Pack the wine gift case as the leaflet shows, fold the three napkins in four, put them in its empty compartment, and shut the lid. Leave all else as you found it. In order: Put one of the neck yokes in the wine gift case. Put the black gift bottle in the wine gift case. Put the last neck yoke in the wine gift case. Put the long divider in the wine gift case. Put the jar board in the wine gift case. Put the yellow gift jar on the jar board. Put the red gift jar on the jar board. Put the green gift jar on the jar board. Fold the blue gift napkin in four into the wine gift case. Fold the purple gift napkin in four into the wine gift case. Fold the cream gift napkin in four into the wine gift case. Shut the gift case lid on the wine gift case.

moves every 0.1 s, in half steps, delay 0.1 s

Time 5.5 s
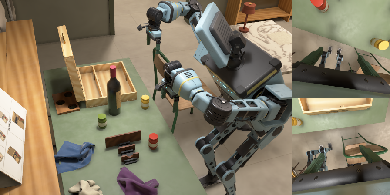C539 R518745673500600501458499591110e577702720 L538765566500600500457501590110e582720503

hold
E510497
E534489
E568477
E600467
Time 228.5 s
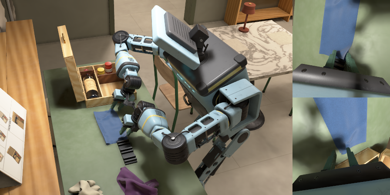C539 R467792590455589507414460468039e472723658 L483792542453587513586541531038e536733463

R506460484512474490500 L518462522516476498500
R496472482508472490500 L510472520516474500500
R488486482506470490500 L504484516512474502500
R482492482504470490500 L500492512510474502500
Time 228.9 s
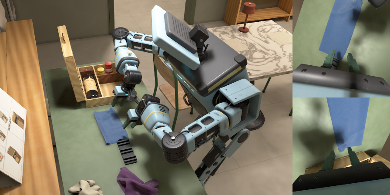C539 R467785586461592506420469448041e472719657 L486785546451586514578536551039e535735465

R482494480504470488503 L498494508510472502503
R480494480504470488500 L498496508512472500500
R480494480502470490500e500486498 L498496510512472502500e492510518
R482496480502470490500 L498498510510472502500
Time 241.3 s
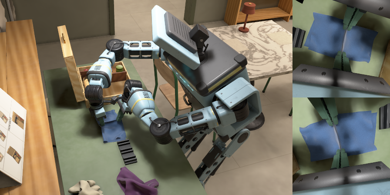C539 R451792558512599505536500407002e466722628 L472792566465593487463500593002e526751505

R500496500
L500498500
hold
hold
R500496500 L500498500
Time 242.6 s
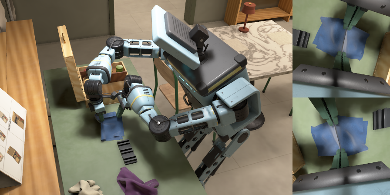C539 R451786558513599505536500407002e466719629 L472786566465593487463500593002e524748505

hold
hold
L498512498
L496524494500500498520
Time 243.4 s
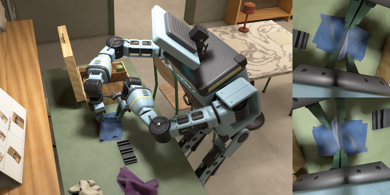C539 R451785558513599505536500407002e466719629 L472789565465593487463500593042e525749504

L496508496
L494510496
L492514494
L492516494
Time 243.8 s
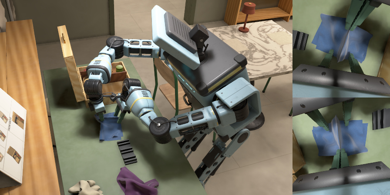C539 R451785558513599505536500407002e466719629 L471791564465593487463500593048e525750504

L494510494
hold
L500500500
hold
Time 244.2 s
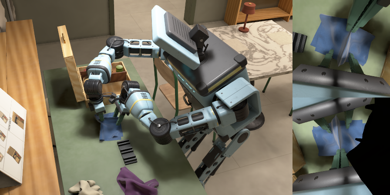C539 R451785558513599505536500407002e466719629 L470793563465593487463500593048e526751503

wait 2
L500506500
L498512500500500500497
L498520498
L498524498
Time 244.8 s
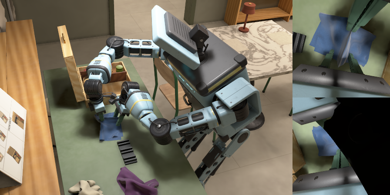C539 R451785558513599505536500407002e466719629 L469795563465593487463500593045e526752503

L498520498
L498512498
L498504500500500500497
L500502500
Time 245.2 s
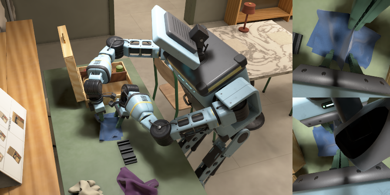C539 R451785558513599505536500407002e466719629 L469798563466593486463500593042e527753504

hold
L500500500500500500490
L500500500500500500490
hold
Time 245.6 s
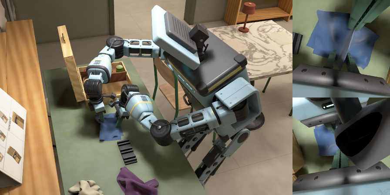C539 R451785558513599505536500407002e466719629 L469798563465593486463500593032e527753504

hold
L500500500500500500490
L500500500500500500490
hold
hold
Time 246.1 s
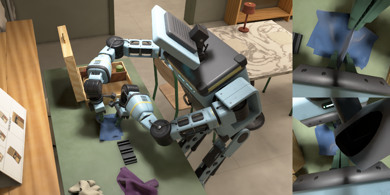C539 R451785558513599505536500407002e466719629 L469798563465593486463500593022e527753504

L500500500500500500490
L500500500500500500490
hold
hold
L500500500500500500494
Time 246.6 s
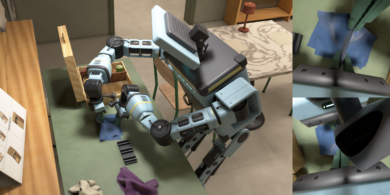C539 R451785558513599505536500407002e466719629 L469798563465593486463500593012e527753504

L500500500500500500494
hold
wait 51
L500494500
L500488502
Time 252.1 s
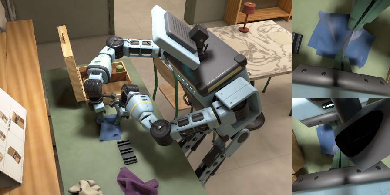C539 R451785558513599505536500407002e466719629 L469798563465593486463500593004e527753504

L502482504
L502478502e494484498
L502474502
L502474502
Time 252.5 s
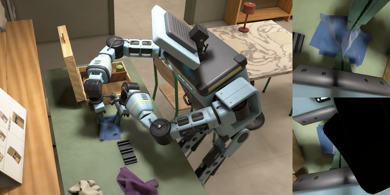C539 R451785558513599505536500407002e466719629 L469794563465593486463500593003e525750503

L502482504
L500488502
hold
hold
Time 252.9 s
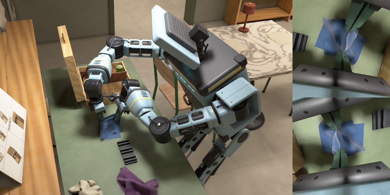C539 R451785558513599505536500407002e466719629 L470790564465593486463500593003e525749504

hold
R500496500 L502496500
R500492500 L502490500
R500486500 L502482500
R500480500 L502476502
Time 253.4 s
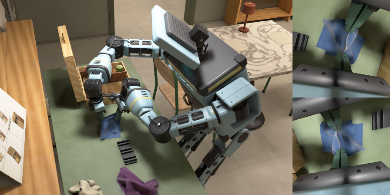C539 R451784558513599505536500407002e466719629 L470789564465593486463500593003e525749504

R500476500 L502472502
R500476500 L502470502
R500474500e500482500 L502468502e490470496
R498472500 L502468502e488460492
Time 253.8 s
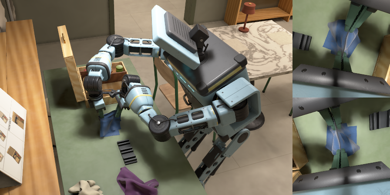C539 R451779558513599505536500407002e466716629 L470783564465593487463500593003e523744504

R500468500 L502466502e488454492
R500468500 L502464502e488448494
R500464500 L502460502e490450496
R500462500 L502460502e492452496
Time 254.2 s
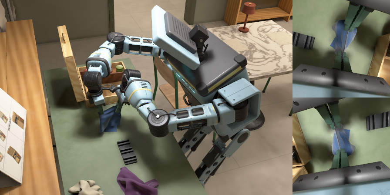C539 R451772558513599505536500407002e466712629 L471775565465593486463500593004e521734502

R498464500 L502464502e496464498
R498468500 L500468502e498476500
R500478500 L500476502e498480500
R500486500 L500484502e498478500
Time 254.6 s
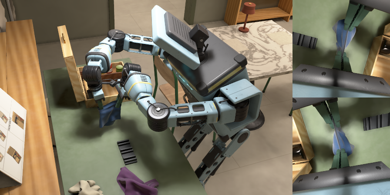C539 R451764558513599505536500407002e466709629 L471768565466593486463500593004e520727502

R500490500 L500490500
R500496500 L500496500
hold
hold
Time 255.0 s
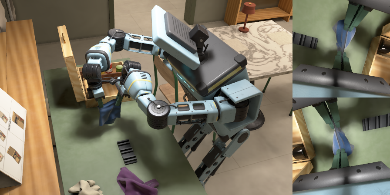C539 R451763558513599505536500407002e466708629 L471766565466593486463500593004e520725502

hold
hold
hold
hold
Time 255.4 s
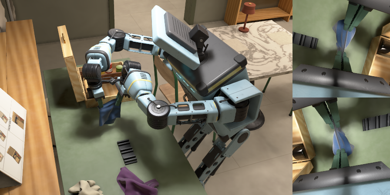C539 R451763558513599505536500407002e466708629 L471766565466593486463500593004e520725502

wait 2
R504496504500506500500 L506496502500508502500
R508492510500514500500 L510494504500516502500
R512488518500522500500 L514490504500522500500
R514486524500526498500 L518488506500526500500
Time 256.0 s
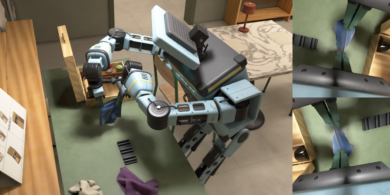C539 R452762560513599504529500404002e467708633 L472765566464593489471500596004e520725500

R516484526500530498500 L520486508500530500500
R516486528500530500500 L520488508500530498500
R516486528500530500500e506490538 L518488510500530498500
R516488530502530500500e510488536 L516490510500530500500
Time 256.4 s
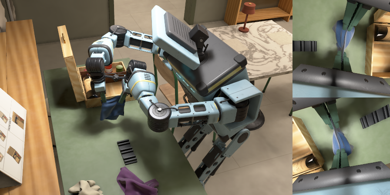C539 R456759566514599501507500400002e468706641 L477762567463593497493500600003e521724496

R516488532502532500500e512490542 L514492510500530500500
R516490532500530498500e512496542 L514494510500530500500
R514488534500530498500e512498538 L514492510500530500500
R514490536500530500500e514498540 L512492510500530500500
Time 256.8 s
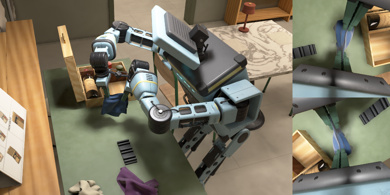C539 R459756573514599497484500401002e471705650 L480760570463593506516500599003e521725493

R516492536500530500500e516498542 L510494514500530500500
R514492538500530500500e518496542 L508494516500530500500
R514494540502530498500 L506496520502530500500
R514494542502530498500 L504496522502530500500
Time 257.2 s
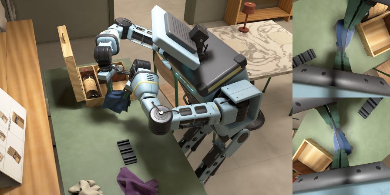C539 R463754581512599494461500408002e475705660 L482759573465593514538500592003e521725492

R512492542500528500500 L502496524500530500500
R512492542500528500500 L502496526500530500500
R512496540500526500500 L502496526500526500500
R510498534500522498500 L500498520500522500500
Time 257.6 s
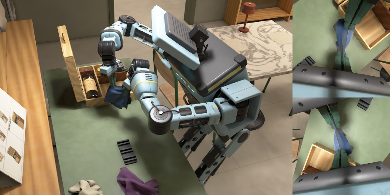C539 R466753590511599492442500419002e480706670 L483758578470593522558500581003e521725494

R506498526500516498500 L498498516500516500500
R504498518502512500500 L498500510500512500500
L500500506
hold
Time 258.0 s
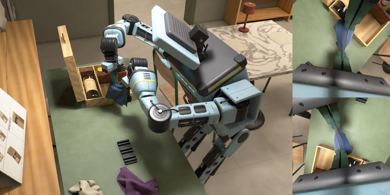C539 R467752595510599491433500426002e483707674 L482758581472593525567500574003e521725496

R500500500
hold
hold
B500500499
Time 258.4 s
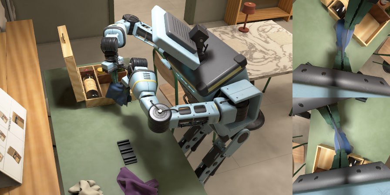C539 R467752595510599491433500426002e483707674 L483758581472593525567500574003e521725496

B500500492
B500500480
B500500466
B500500453
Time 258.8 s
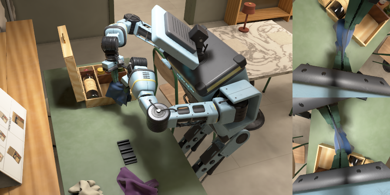C539 R468752600510599491430500429002e488707680 L483758586473593527570500571003e516725500

B500500441
B500500434
B500500430
B500500428
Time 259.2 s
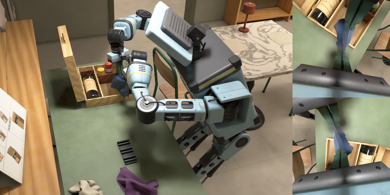C539 R475752623508599489418500443002e511707698 L487758605479593531582500557003e503725516

B500500429
B500500434
B500500442
B500500452
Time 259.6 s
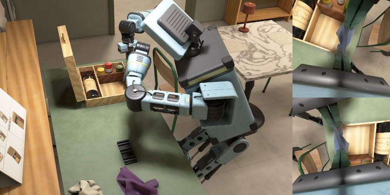C539 R487752646505599487408500461002e537707712 L495758627486593535592500539003e493725535

B500500465
B500500479
B500500492
hold
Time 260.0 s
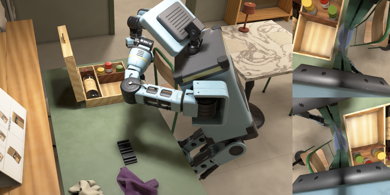C539 R494752656504599487405500470002e548707715 L501758636489593536595500530003e490725542

hold
hold
hold
hold
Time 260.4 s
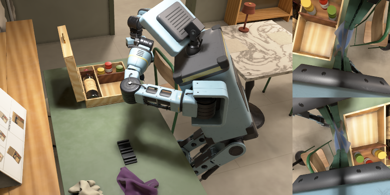C539 R494752655504599487405500470002e547707715 L501758635489593536595500530003e490725542

hold
hold
hold
hold
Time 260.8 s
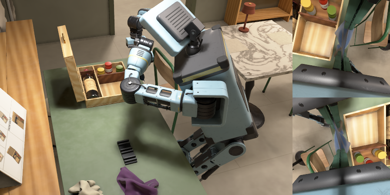C539 R494752655504599487405500470002e547707715 L501758635489593536595500530003e490725542

hold
hold
hold
hold
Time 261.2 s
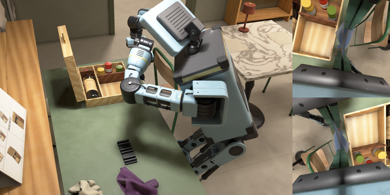C539 R494752655504599487405500470002e547707715 L501758635489593536595500530003e490725542

R505506501 L505504501
R514512504 L514512504
R520518507 L520520507
R520524507 L520524507
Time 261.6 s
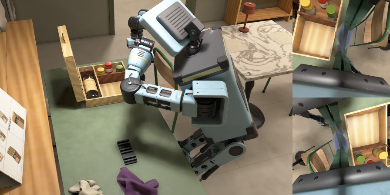C539 R496754656504599487405500470002e550708716 L503760636489593536595500530003e491726543

R515528505 L515528505
R508530502 L508530502
R503532501 L503534501
R499534498 L497536499
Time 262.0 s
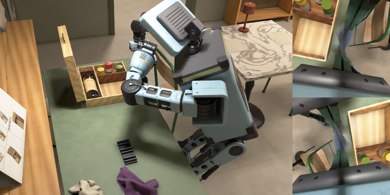C539 R499760657504599487405500470002e552711717 L505766637489593536595500530003e491730544

R497534499 L495536499
R492534498 L492532498
R483532494 L485528495
R472528491 L473526490
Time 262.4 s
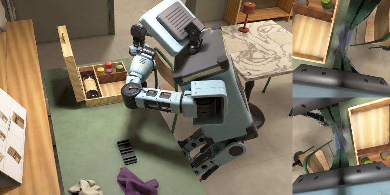C539 R498768656504599487405500470002e550713717 L504773637489593536595500530003e491734542

R458526487e464494486 L460524486
R449524483e456494479 L454520485
R449520483 L457516485
R454520485499502498500 L461512488501500497500
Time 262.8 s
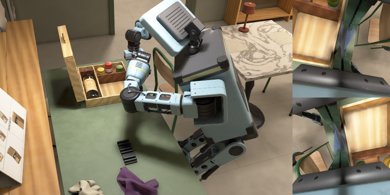C539 R488774653505599487405500470002e540713713 L495778633489593536595500530003e490737537

R458516487501502497500 L465508490e496496484
R458516487501500497500 L466508489501500497500
R457520485501500497500 L468510488502500496500
R458524487502500496500 L468516488502500496500
